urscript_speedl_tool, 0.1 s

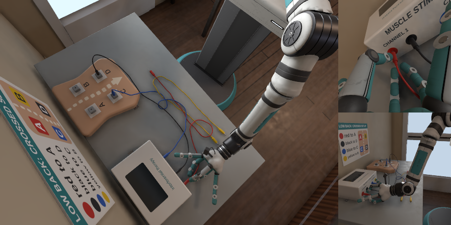R 182 762 -48, -73 33 -60, 25 94 21, 24, tips 0 -20 146, 113 -37 129, 12 16 146, -12 16 146, -113 -37 129. Base. Camera 804, 11 95 28, 99 -11 0

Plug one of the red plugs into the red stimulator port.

speedl(in_tool([0.000, 0.001, 0.005, 0.00, 0.00, 0.00]), a=5)
rq_move(228)
set_thumb([0.000, 0.015, 0.000])
set_index([0.000, 0.000, 0.000])
set_middle([-0.011, -0.015, 0.000])
set_ring([0.010, -0.015, 0.000])
set_little([0.000, 0.000, 0.000])
set_base([0.000, 0.000, 0.00])
